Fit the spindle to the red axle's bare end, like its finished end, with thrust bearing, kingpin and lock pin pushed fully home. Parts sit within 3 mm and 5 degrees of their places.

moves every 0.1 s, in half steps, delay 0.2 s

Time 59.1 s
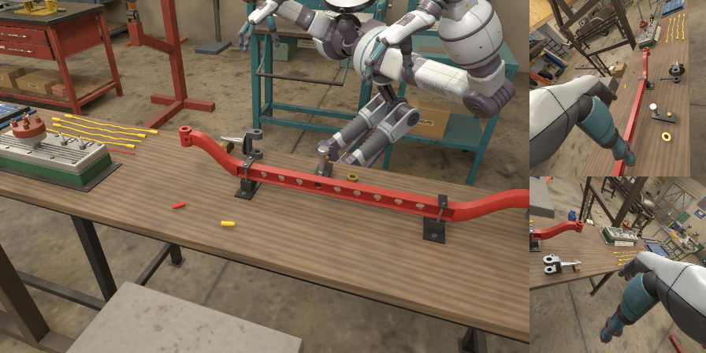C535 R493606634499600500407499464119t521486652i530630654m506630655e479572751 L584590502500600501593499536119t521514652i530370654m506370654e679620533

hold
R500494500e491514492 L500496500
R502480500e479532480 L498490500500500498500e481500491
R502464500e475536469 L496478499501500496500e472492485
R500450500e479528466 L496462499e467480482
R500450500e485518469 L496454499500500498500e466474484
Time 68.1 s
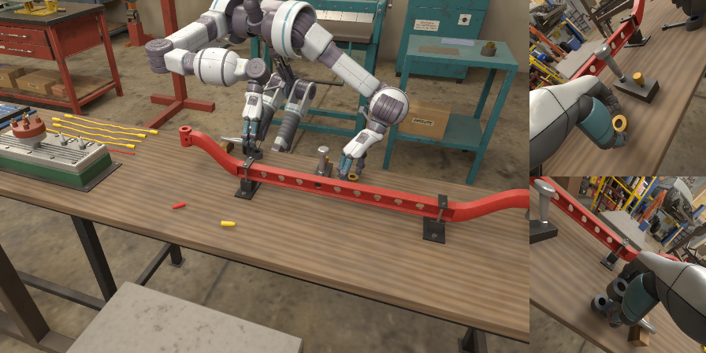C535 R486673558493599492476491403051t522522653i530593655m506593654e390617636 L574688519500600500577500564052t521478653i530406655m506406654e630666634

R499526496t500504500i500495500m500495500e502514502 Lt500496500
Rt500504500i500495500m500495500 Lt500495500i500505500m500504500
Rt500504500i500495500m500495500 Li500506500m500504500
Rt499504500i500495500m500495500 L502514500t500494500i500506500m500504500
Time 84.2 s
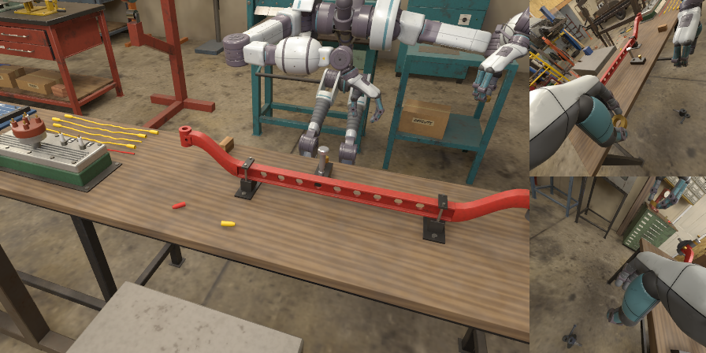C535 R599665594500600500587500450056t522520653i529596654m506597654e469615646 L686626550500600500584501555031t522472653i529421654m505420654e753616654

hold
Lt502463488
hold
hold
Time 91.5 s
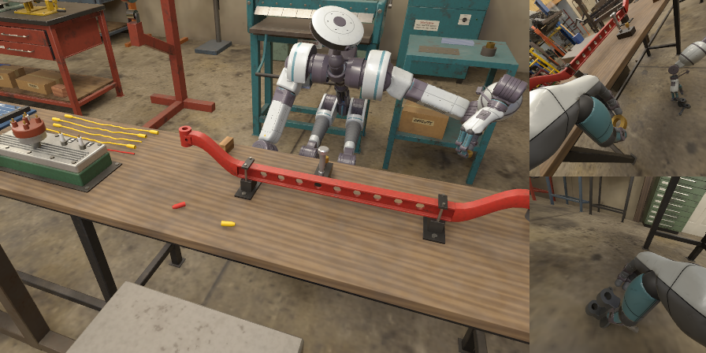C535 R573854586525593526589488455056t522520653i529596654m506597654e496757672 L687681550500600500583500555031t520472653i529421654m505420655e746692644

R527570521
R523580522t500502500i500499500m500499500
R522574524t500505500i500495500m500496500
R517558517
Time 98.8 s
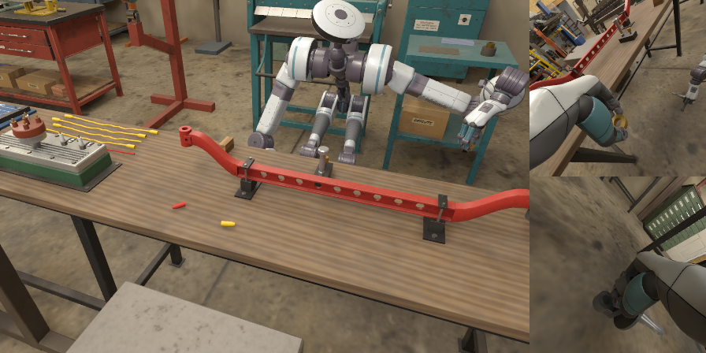C535 R584848599497597477592493462000t521550649i530561653m507571653e491758699 L687673550500600499583500555031t522472653i530422654m506420654e746686644

R502440502497500504500e505450507 L500450502e503448505
R500442502e505450507 L500454500e503448505
R500444500e505450507 L500454502498500500500e503450505
R500446502e505452507 L499454504e503452507
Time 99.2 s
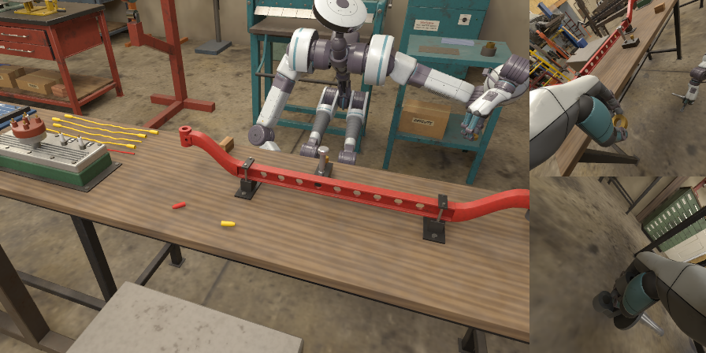C535 R583837598497597476592494462000t521550649i530561653m507571653e492747700 L687663550499600500583501555031t522472653i530422654m506420654e746674645

R502444502e503452507 L500454502e501450504
R500444500e503452507 L502456502e501450504
R500444500e503452507 L502454502e501450504
R500444502e503452507 L500454502e502450502
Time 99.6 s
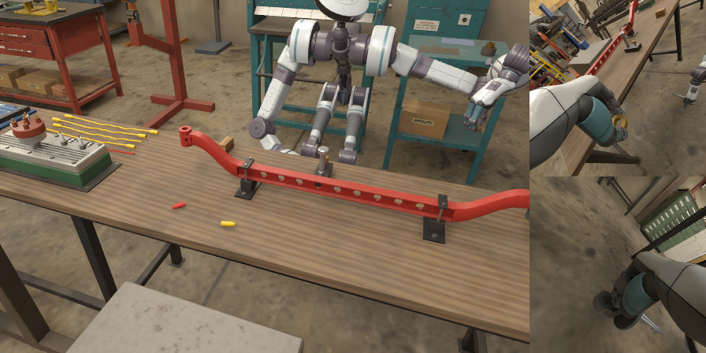C535 R584828598496597476592494462000t521550649i530561653m507571653e493737700 L687654550500600499583501555031t522472653i530422654m506420654e747664646

R500442502e503452509 L500452502e502448502
R500444502e503454509 L500454502t503462488m500513495e502450502
R500446502e503456507 L500454502e502450502
R502444502e501456506 L500454502e502450500
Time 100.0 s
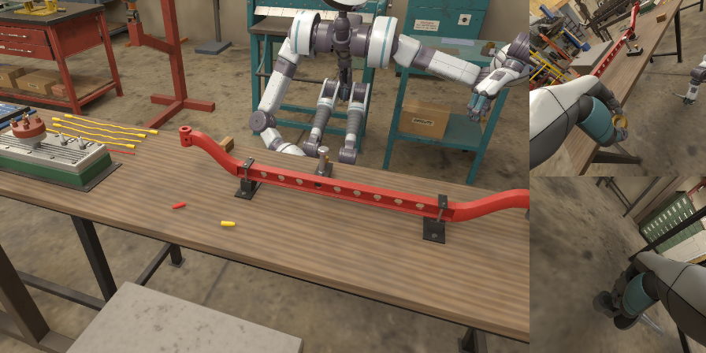C535 R583819598496597476592494462000t521550649i530561653m507571653e494727700 L687645550500600499583501555031t522472653i530422654m506420654e747654647

R500442500e501456508 L500454502e502452500
R502440500e501458508 L502452502500500500500e500452500
R502444502e501458508 L502456502e500454500
R501446504e503460509 L500456502e500456500
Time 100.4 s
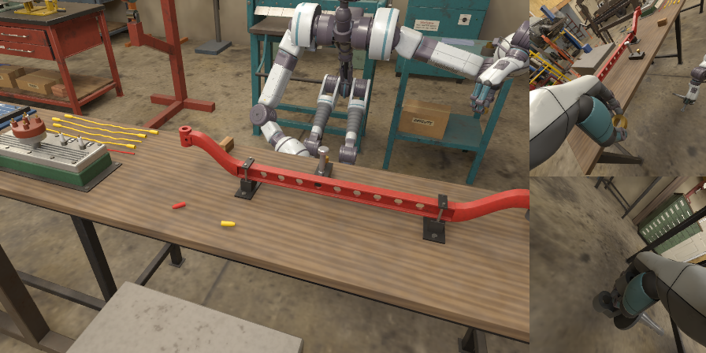C535 R583810598496597476592494462000t521550649i530561653m507571653e494718701 L687636549500600499583501555030t521472653i530422654m505420654e748643648

R501452504e505460509 L500462502e500460500
R501460504e507462507 L500470502e498466502
R501470504e510478504 L500482502e498480502
R501482504e507494505 L500492502500500500500e500494500
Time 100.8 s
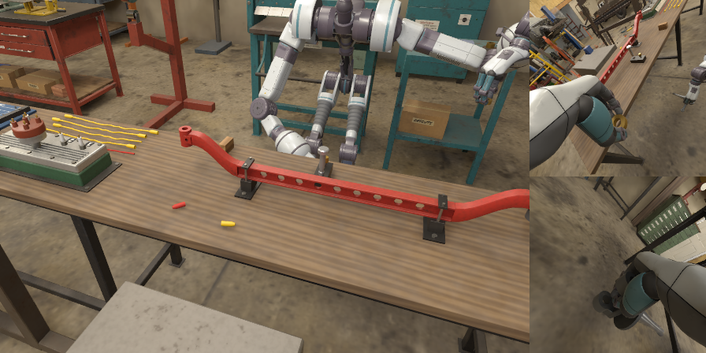C535 R584802599496597476592494462000t521550649i530561653m507571653e495709702 L687628549500600499583501555030t521472653i530422654m505420654e748634648

Re503504505 Le498500498
R500486502498500500500
hold
hold
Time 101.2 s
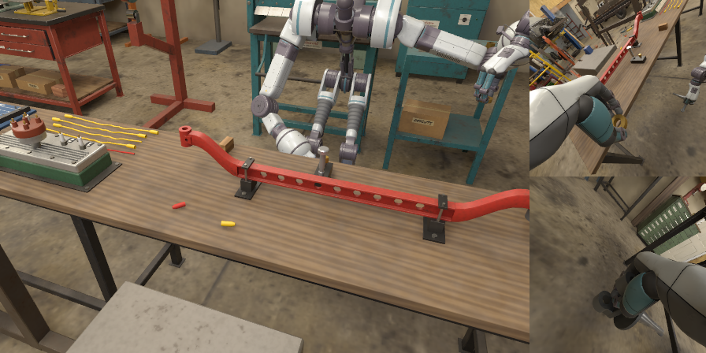C535 R584801599496597477592494462000t521550649i530561653m507571653e497706702 L687627549500600500583500555030t521472653i530422654m505420654e747632648

R500468502
R500448502497502504500
R495424503
R495412505498504502500
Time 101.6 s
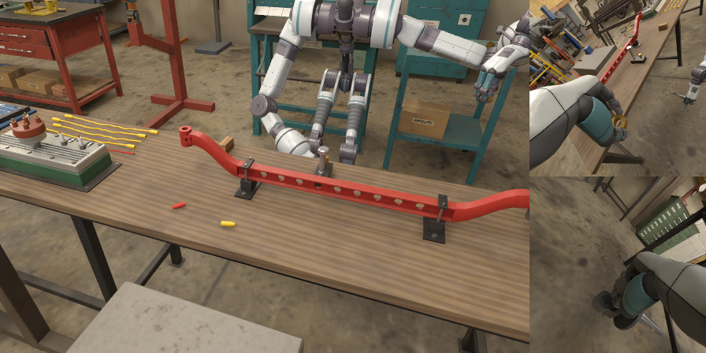C535 R584799599497597477592494462000t522550649i530561653m507571653e496706702 L687627549500600499583500555030t521472653i530422654m505420654e747632648

R491402505496506501500
R495396505
R491394507498506502500
R493392505498506502500
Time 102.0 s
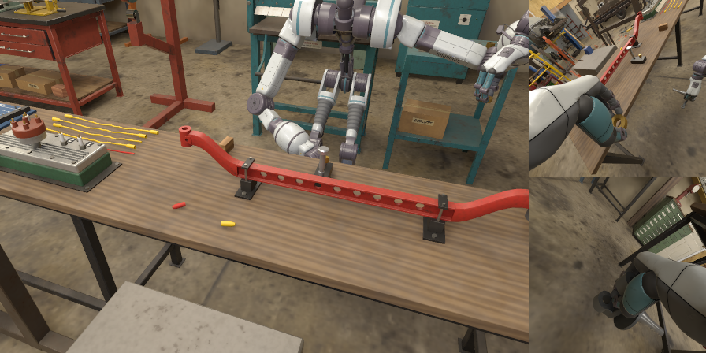C535 R583783600497597476591493459000t522550649i530561653m507571653e491705706 L687627549500600499583501555030t521472653i530422654m505420654e747632648

R493394507498506502500
R493394505498504502500
R493394505498504502500
R493394507498506502500
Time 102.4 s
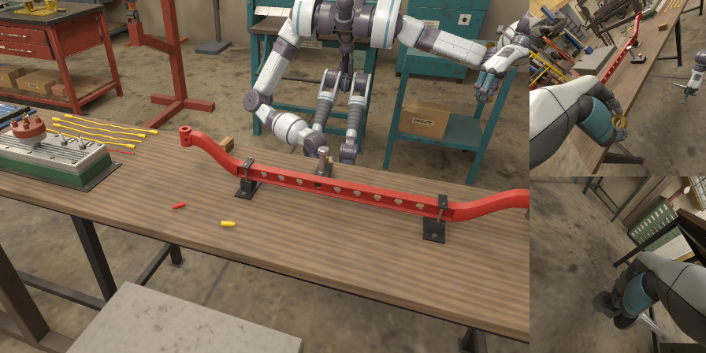C535 R581764602496597476589493455000t522550649i530561653m507571653e486703709 L687627549500600499583501555030t521472653i530422654m505420654e747632648

R493394507497506504500
R495394507497506504500
R495394505498504502500
R495394505498504502500
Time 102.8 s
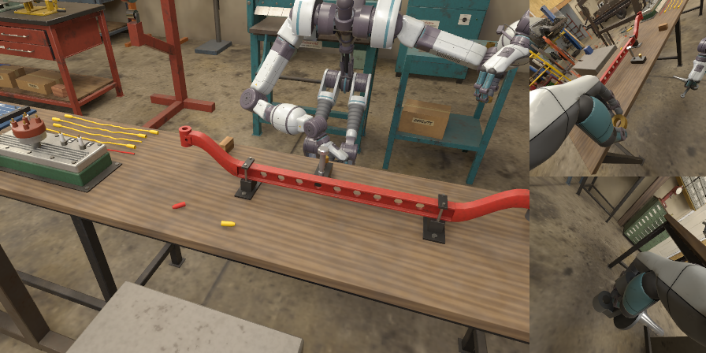C535 R579745603495597476587493452000t522550649i530561653m507571653e482701710 L687627549500600499583501555030t521472653i530422654m505420654e747632648

R493394507498506502500
R493394507498506502500
R493394507498506502500
R495394505
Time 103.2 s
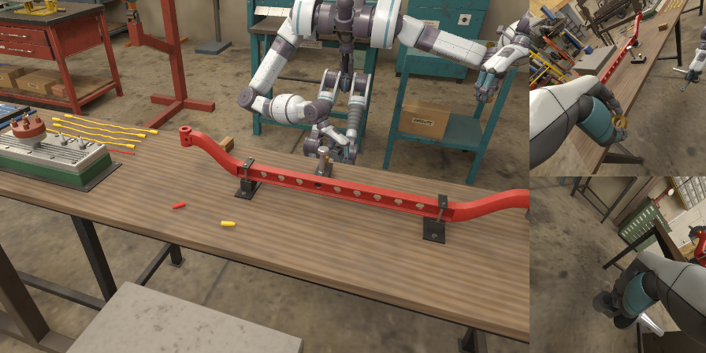C535 R578726604495597476585492449000t522550649i530561653m507571653e479698707 L687627549500600499583501555030t521472653i530422654m505420654e747632648

R495394507499504504500
R493394507499506504500
R493394507497506504500
R495394507498506502500
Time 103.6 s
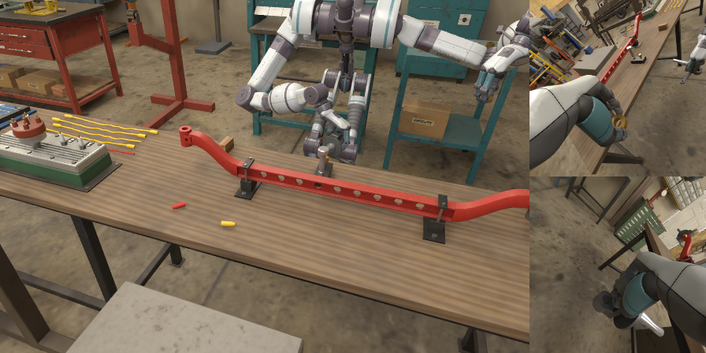C535 R577707605494597476584492446000t522550649i530561653m507571653e477695702 L687626549500600499583501555030t521472653i530422654m505420654e747632648

R495394507498506502500
R495394507
R493394505498506502500
R493394505498506502500
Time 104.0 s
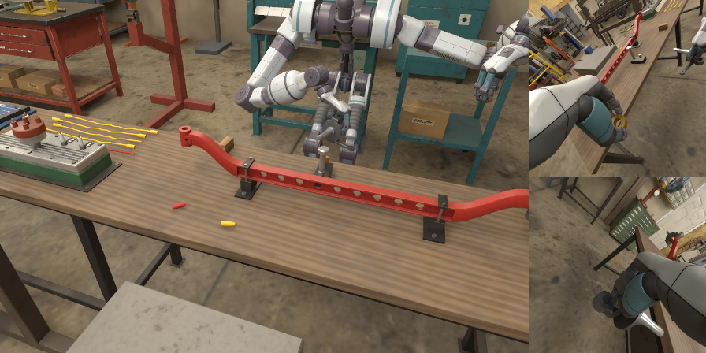C535 R575688606493597476581491442000t522550649i530561653m507571653e476690694 L687626549500600499583500555030t521472653i530422654m505420654e747632648

R490396500499508504500
R489396496497508504500
R484398487498512502500
R475402478498514502500
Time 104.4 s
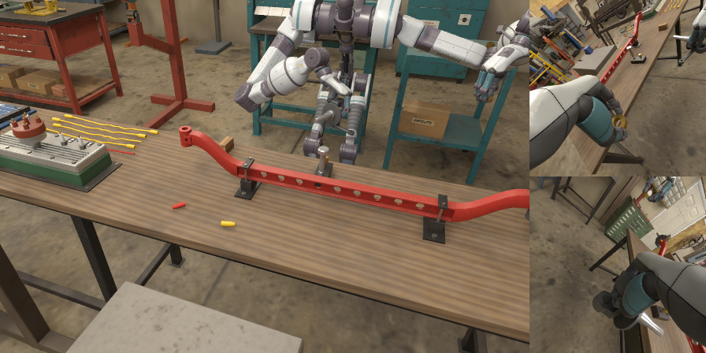C535 R573669607492597476579491439000t522550649i530561653m507571653e476684683 L687626549500600499583500555030t521472653i530422654m505420654e747632648

R470410464497518504500
R464420451497520504500
R461432443498524502500
R460444438496524501500
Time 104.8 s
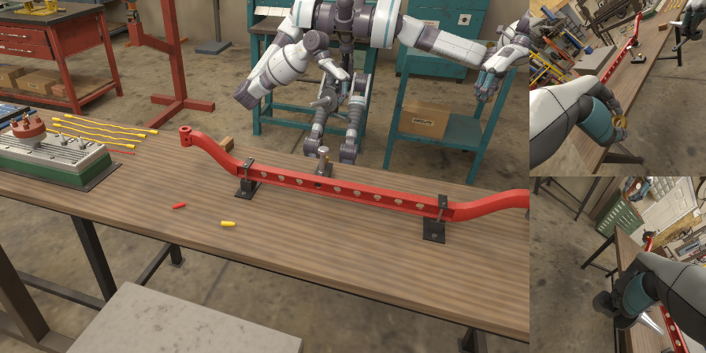C535 R568652601490597477572491431000t522550649i530561653m507571653e476675672 L687626549500600499583500555030t521472653i530422654m505420654e747632648

R463458443495522503500
R464466447495520503500
R472474459495516503500
R481478470495512503500
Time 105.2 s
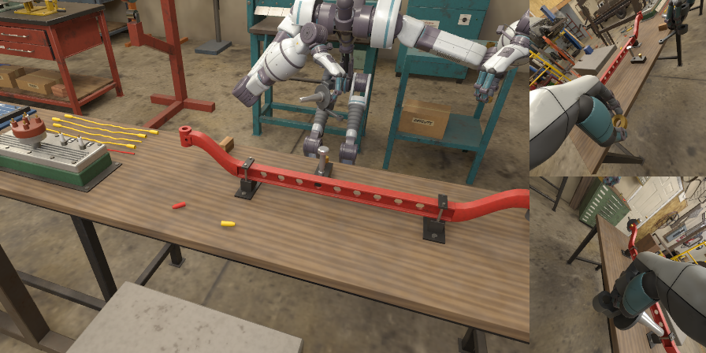C535 R559644589487597478559490420000t522550649i530561653m507571653e476668665 L687626549500600499583500555030t521472653i530422654m505420654e747632648

R492484486
hold
R501486504
hold
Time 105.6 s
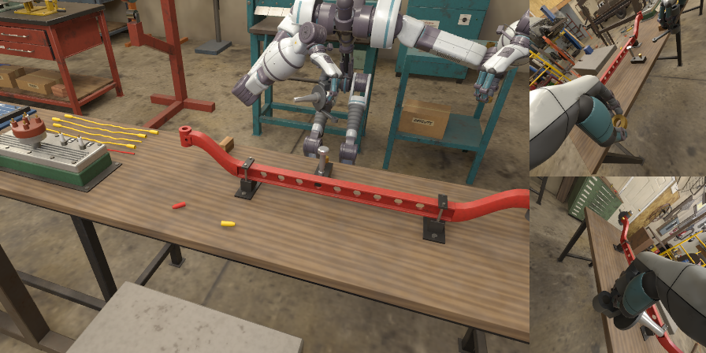C535 R556643582486596478554488417000t522550649i530561653m507571653e476666664 L687626549500600499583500555030t521472653i530422654m505420654e747632648

hold
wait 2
R503486507
hold
hold
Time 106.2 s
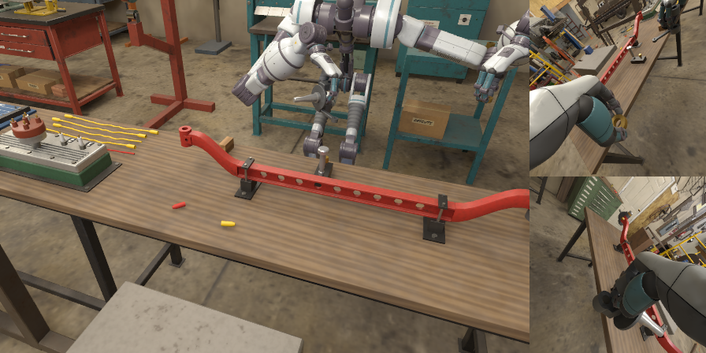C535 R556643583486596477554488417000t522550649i530561653m507571653e476666664 L687626549500600499583500555030t521472653i530422654m505420654e747632648

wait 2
B502498499
B505494497
R499486504502500502500 B508490494
B512485492
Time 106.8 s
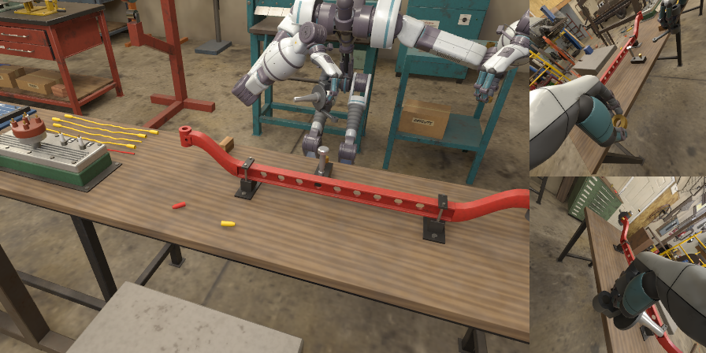C535 R556642583486596477554488417000t522550649i530561653m507571653e476666664 L687626549500600499583501555030t521472653i530422654m505420654e747632648

R496488501500500502500 B515481489
B519477488
B521474486
B524470484
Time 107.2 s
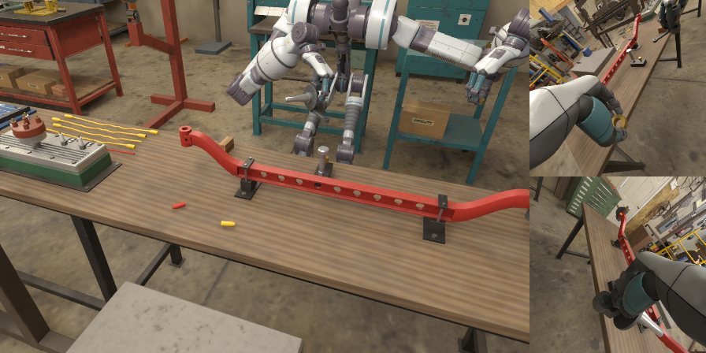C535 R546642582485596478552489415000t522550649i530561653m507571653e468666664 L676627545500600499585501553030t521472653i530422654m505420654e738632642

R499486504 B526467482
B529465480
B530463479
B531461478
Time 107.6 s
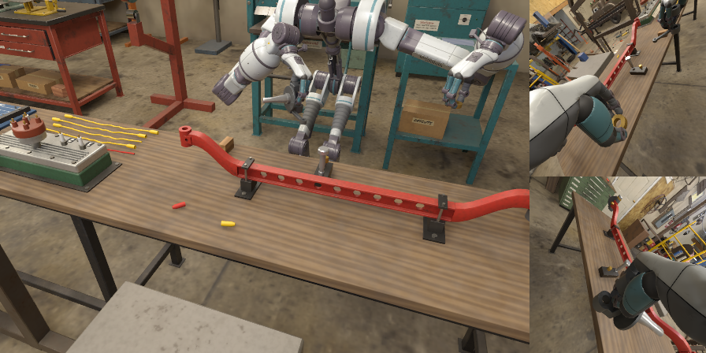C535 R524642580484596479548489413000t522550649i530561653m507571653e450666666 L653627538500600499587501550030t521472653i530422654m505420654e719632632

B532460478
B533459478
B533458478
B533458477
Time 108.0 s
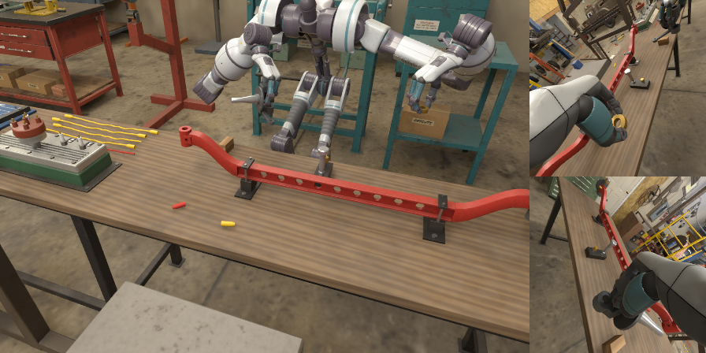C535 R495642579483597480543489410000t522550649i530561653m507571653e427666669 L621627529500600500590500544030t521472653i530422654m505420654e693632619

B532459477
L501498504500500500500 B532461478
L503498505 B530463480
B529465481
